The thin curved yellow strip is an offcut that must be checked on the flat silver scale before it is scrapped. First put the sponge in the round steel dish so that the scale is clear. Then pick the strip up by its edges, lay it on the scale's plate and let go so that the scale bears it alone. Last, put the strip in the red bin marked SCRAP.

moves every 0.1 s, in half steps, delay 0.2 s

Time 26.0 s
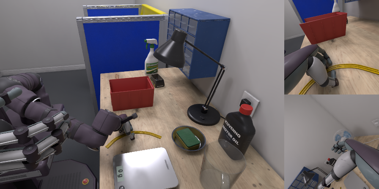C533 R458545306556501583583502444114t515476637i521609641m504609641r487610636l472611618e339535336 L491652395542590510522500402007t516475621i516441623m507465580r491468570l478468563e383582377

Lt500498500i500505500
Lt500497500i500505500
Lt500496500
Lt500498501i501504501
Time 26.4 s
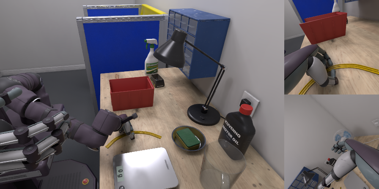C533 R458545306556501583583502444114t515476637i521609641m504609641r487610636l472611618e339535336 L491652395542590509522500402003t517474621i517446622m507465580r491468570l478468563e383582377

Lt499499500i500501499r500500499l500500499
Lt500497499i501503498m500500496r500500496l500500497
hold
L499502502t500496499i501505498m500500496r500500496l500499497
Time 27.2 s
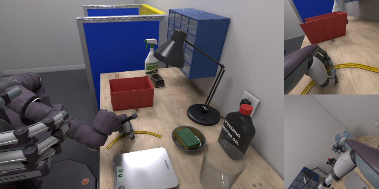C533 R458545306556501583583502444114t515476637i521609641m504609641r487610636l472611618e339535336 L490652395542590510522500402001t517472622i517447623m507465574r491467564l478467558e383582377

L498472501m500499498r500499498l500499498
L500464500m500499500r500499500
L500456500r500500501l500500501
L499454502m500500501r500501502
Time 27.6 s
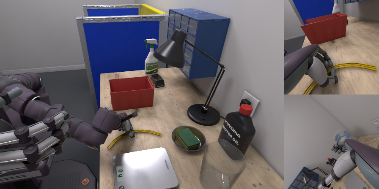C533 R458545306556501583583502444114t515476637i521609641m504609641r487610636l472611618e339535336 L490649395542590510522500402001t517472622i517447623m507465570r491466561l478466555e383580378

L499466502
hold
hold
L499496502
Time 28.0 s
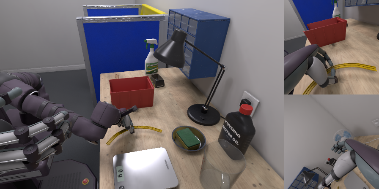C533 R458545306556501583583502444114t515476637i521609641m504609641r487610636l472611618e339535336 L491643395542590510522500402001t517472622i517447623m507464571r491466563l477466556e382578379

hold
hold
L503492489500508500500
L511486472499516498500
L520476451499528498500
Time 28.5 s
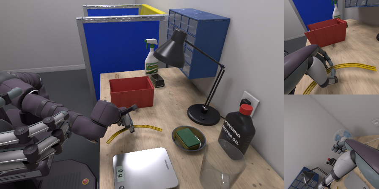C533 R458545306556501583583502444114t515476637i521609641m504609641r487610636l472611618e339535336 L491642395542590510522500402001t517472622i517447623m507464571r491466563l477466556e382577379

L529470435499538498500
L533466421499546498500
L538466414499550496500
L540472409499550496500
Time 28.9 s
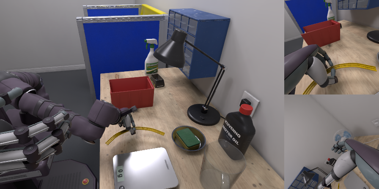C533 R458545306556501583583502444114t515476637i521609641m504609641r487610636l472611618e339535336 L494639386544590503507500400001t517472622i517447623m507464571r491466563l477466556e381576379

L543480404499552496500
L545492402499552496500
L546504399499552496500
L542516407497546497500t500497498r500499499
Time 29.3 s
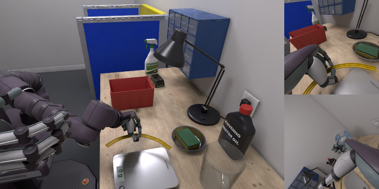C533 R458545306556501583583502444114t515476637i521609641m504609641r487610636l472611618e339535336 L501635371544589490478500402001t517472622i517447623m507464571r491466563l477466556e383577380

L539526418497540497500i501505498m500499499l500500499
L527530437497530497500m500499498r500499498
L520534458499520496500r500499498l500499498
L510538475499512498500i501505497m500500498r500499498
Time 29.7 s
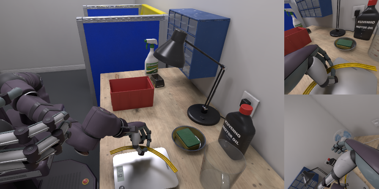C533 R458545306556501583583502444114t515476637i521609641m504609641r487610636l472611618e339535336 L508637355541589479455500411001t517472622i517447623m507464571r491466562l478466556e387581380

L505540486t500498499i501504498m500500499r500500499
L501538496498504501500m500500501r500501501l500501501
L500534500m500500502r500501502l500501502
L499522502m500501503
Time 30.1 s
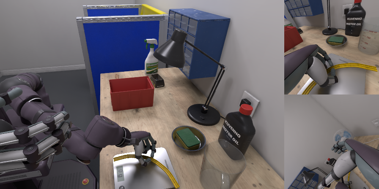C533 R458545306556501583583502444114t515476637i521609641m504609641r487610636l472611618e339535336 L510644350540588476449500414001t517472622i517447624m507464569r491465560l477465554e389584379

L499512502r500500502
hold
hold
hold
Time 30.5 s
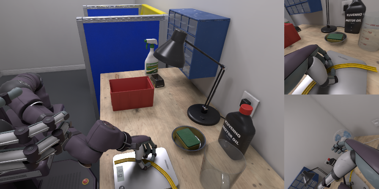C533 R458545306556501583583502444114t515476637i521609641m504609641r487610636l472611618e339535336 L510647350540588475448500415001t517472622i517447624m507464572r491466563l477466556e389585379

Lt500499499i500502499
Lt499500500i500501500
Lt500502500i500498500
Lt500505501i500495500
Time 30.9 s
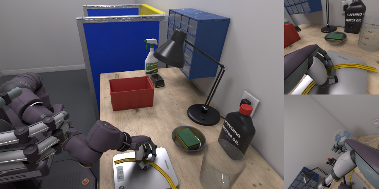C533 R458545306556501583583502444114t515476637i521609641m504609641r487610636l472611618e339535336 L510647350540588475448500415001t517472622i517447624m507465572r491466563l477466556e389585379

Lt499510501i499488499m500500502r500501502l500501502
Lt499506500i499491499m500500505r500502504l500501504
Lt499503499m500500506r500502505l500501505
Lt499500499i499500500m499500505r500501504l500501504
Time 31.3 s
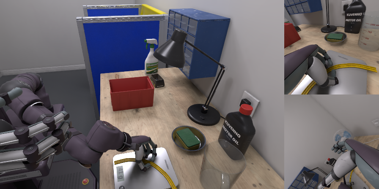C533 R458545306556501583583502444114t515476637i521609641m504609641r487610636l472611618e339535336 L510647350540588475448500415012t517478623i517439623m507465573r491466564l478467557e389585379

L499488502500498500500m499500503r500500503
L499468502500494500500
L499454502500492500500m500500501r500500501l500500501
L499450502500488500500
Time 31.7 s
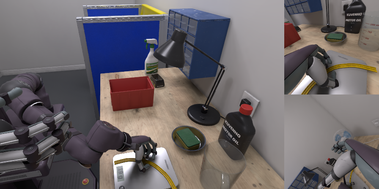C533 R458545306556501583583502444114t515476637i521609641m504609641r487610636l472611618e339535336 L510647350540588475448500414014t515479622i516437623m506465579r491468569l478468562e389585379

L499460502500488500500
hold
L498488501
hold
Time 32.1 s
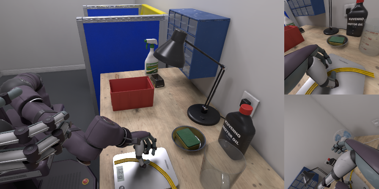C533 R458545306556501583583502444114t515476637i521609641m504609641r487610636l472611618e339535336 L510640350541588478454500411014t515479622i516437623m506465579r491468570l478468562e390584380

hold
hold
L497514503
L497530503500502500500
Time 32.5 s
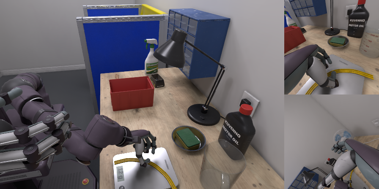C533 R458545306556501583583502444114t515476637i521609641m504609641r487610636l472611618e339535336 L510639350542588478455500411014t515479622i516437623m506465579r491468570l478468562e391584380

L497540503
L498538501
L496532501
L498528501
